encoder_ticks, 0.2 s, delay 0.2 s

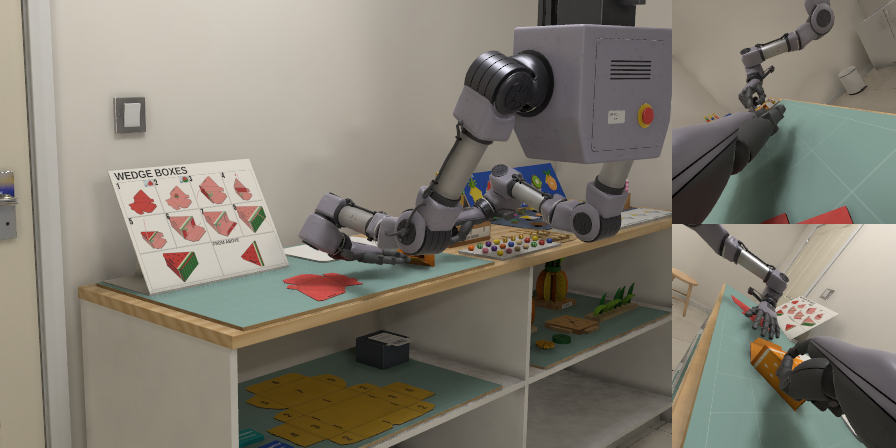R joints 17 4 92 59 -82 -64, 535 -117 836, 15 37 -92, 33 86 39, 0, tips 33 78 95, 27 112 121, 5 40 64, -11 37 59, -27 36 54. L joints 24 6 73 64 -95 -85, 505 134 786, -1 -36 -93, 0 93 -36, 29, tips 56 -104 74, 30 -143 97, 5 -153 102, -20 -145 98, -44 -122 84. Torso joints 453. Base. Camera -1155 1464 1297, 80 -58 -17, -59 -81 0
2237,2092,3090,2716,1119,1323,0,33,78,95,27,112,121,5,40,64,-11,37,59,-27,36,54,2318,2112,2882,2774,962,1084,29,56,-104,74,30,-143,97,5,-153,102,-20,-145,98,-44,-122,84,453,0,0,2048

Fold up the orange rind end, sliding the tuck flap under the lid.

2236,2086,3088,2698,1115,1323,0,33,78,95,26,104,124,5,40,65,-11,37,59,-27,36,55,2340,2081,2800,2747,1001,1035,30,56,-104,74,30,-143,97,5,-153,101,-20,-145,98,-44,-122,85,453,0,0,2048
